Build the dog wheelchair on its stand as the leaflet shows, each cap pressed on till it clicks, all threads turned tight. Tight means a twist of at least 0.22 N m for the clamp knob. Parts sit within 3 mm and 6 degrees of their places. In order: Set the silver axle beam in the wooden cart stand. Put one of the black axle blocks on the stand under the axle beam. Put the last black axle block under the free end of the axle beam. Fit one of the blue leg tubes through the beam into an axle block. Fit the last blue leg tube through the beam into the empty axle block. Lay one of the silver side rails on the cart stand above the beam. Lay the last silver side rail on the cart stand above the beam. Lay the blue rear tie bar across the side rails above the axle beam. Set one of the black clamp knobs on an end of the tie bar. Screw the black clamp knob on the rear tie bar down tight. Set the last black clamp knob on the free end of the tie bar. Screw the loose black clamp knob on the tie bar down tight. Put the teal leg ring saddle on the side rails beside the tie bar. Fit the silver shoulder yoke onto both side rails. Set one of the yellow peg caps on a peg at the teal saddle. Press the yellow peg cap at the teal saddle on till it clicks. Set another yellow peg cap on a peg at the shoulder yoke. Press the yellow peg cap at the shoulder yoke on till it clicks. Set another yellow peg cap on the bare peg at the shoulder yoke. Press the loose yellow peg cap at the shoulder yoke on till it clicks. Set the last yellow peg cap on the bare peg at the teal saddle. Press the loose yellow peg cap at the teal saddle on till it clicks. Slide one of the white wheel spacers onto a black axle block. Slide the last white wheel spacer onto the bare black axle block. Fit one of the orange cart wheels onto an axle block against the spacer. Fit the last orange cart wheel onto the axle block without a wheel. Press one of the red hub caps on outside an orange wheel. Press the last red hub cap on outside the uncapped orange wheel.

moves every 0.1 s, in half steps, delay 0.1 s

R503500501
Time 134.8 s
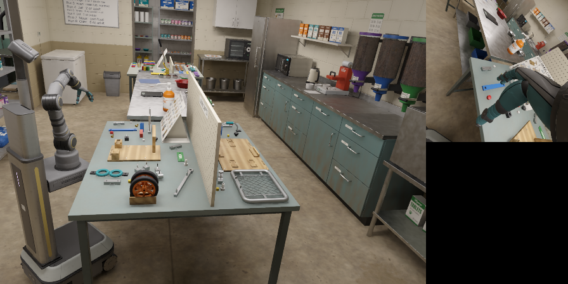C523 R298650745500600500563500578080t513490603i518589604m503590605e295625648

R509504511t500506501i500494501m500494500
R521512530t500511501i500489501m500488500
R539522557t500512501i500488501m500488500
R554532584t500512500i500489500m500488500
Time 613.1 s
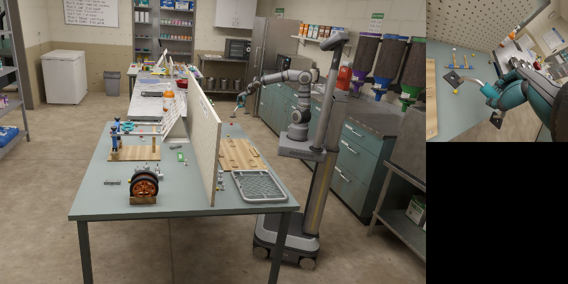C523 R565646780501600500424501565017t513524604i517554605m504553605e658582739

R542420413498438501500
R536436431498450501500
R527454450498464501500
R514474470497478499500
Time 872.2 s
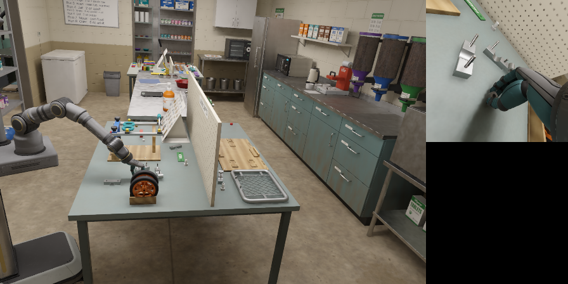C523 R417705603500600500599500517012t512524604i518548606m503550605e325619610

hold
hold
R500476500t502508498
R500450500
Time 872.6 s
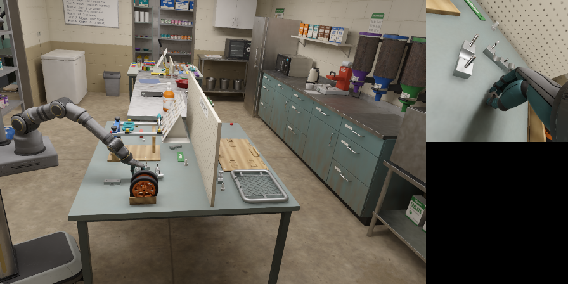C523 R417705603500600500599500517012t512524605i518548605m504550605e325618610

R500422500
R498404501i499494498
R490392508504502500500t502508498m500497499
R480388515512502504500
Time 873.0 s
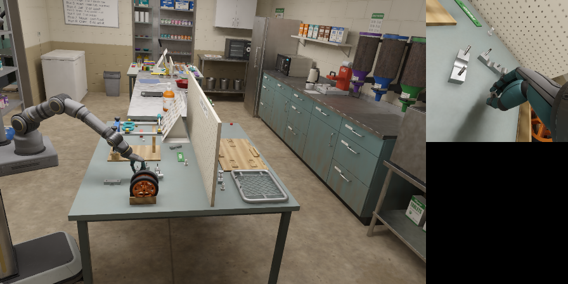C523 R417695603500600500599500517012t512525605i518548605m504550605e323614612

R466412523534504510500
R456442525554506515500t502509498
R448474530570506518500
R441490535578506520500
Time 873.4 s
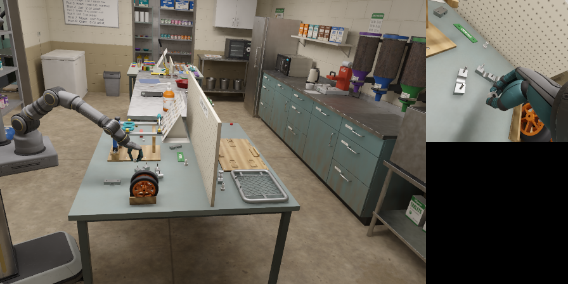C523 R411679607495598519599502515012t513525605i518548605m504550605e316606609

R434500540580506521500
R431504544582506520500
R431506544582506520500
R432508545582508520500
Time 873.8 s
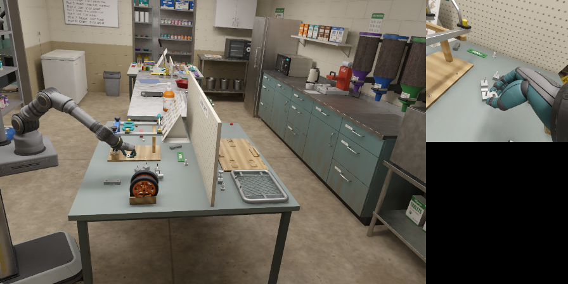C523 R402678614487582555599507513012t513525605i518548605m504550605e314606603

R432508545580508521500e491520456
R432510545580508521500
R434512545580506521500
R438518543579506519500
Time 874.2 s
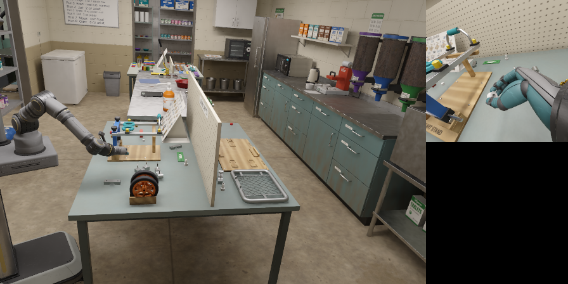C523 R389678623483542589598513513012t513525605i518548605m504550605e312610593

R443532541570506517500
R452548535556506514500
R468558526534502510500
R482558514
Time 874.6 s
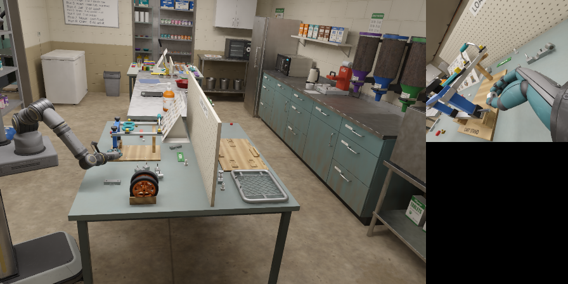C523 R380683630484505599597517515012t513525605i518548605m504550605e313620586

R492540508
R497522503
hold
hold
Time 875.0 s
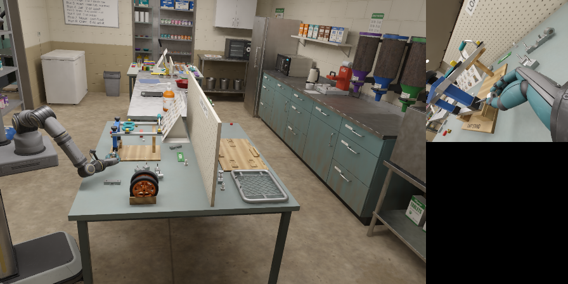C523 R378689631483500599597517516012t513525605i518548605m504550605e314624585

hold
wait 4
R501500502
R499500507502502499500
R498500512
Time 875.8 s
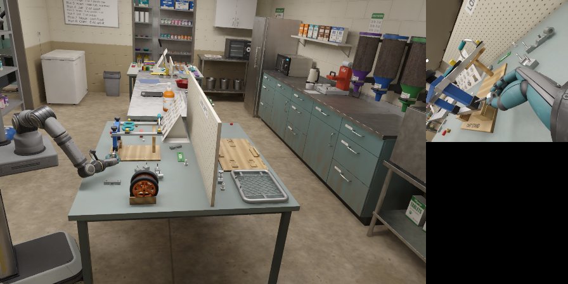C523 R378689631483500599597517516012t513525605i518548605m504550605e314624585

R497498514
R498498516500502500500
R496498517500502500500
R498500516
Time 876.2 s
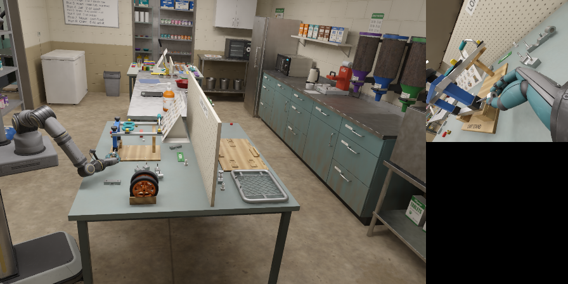C523 R377689633485500599597517515012t513525605i518548605m504550605e314623585

R498500516
R498500516
R498500516
R498500516
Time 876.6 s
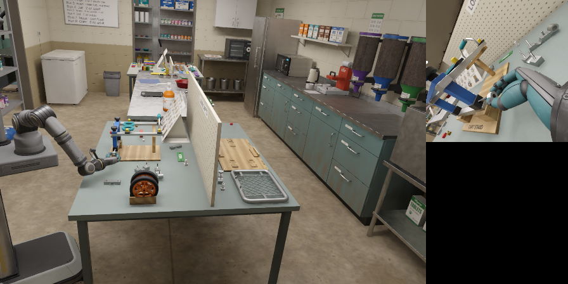C523 R377689635485500599597517515012t513525605i518548605m504550605e314623586

R498500516
hold
hold
hold
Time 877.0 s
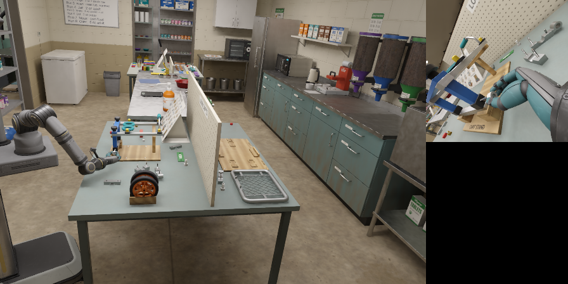C523 R377689638485500599597517515011t513525605i518548605m504550605e314623586

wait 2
R498500520
R495500539t501509498i499492498m500498500
R492498553
R492498553
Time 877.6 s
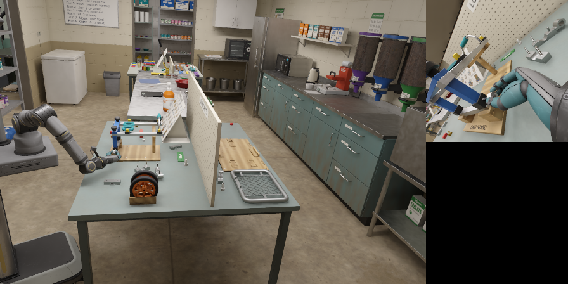C523 R376689642485500599597517515011t513525605i518548606m504550606e315622587

R496500536
R498500520
hold
hold
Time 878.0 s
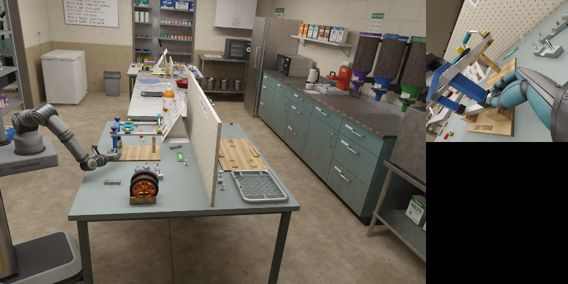C523 R375689647485500599597517515011t514525605i518548606m504550606e315621588

Rt500506498i500495498m500498499
Rt500502499i500498499m500499499
Rt500499500i500501500m500501500
Rt500499500i500501500m500502500
Rt500498500i500502500m500502500
Rt500498500i500502500m500503500
Rt500495500i499507500m500506500
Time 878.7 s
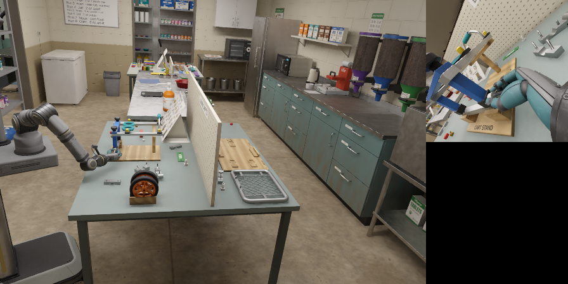C523 R375689647485500599597517515015t513523605i518549606m504552606e315621588

Rt500496500i500509500m500506500
Rt500499500i500507500
Ri500503500
R501500497
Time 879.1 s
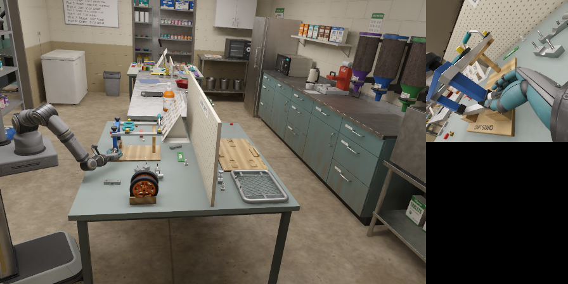C523 R375689647485500599597517515026t513519605i518558606m504558606e315621588

R504500479t499501500
R508500456
R511498437
R512490430
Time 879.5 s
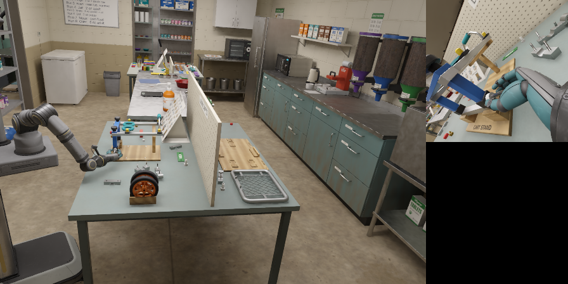C523 R376689644485500599597517515025t513521605i517558606m504558606e315622587

R511460443
R508424462
R503390481
R500368494
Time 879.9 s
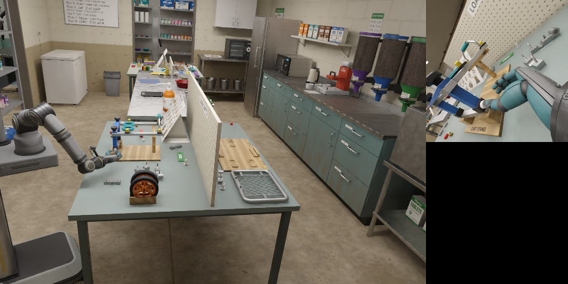C523 R378682634485500599597517515025t512521605i517558606m504558606e311616587

R500356500
R498352505
R492360523495494498500
R480374545489486494500
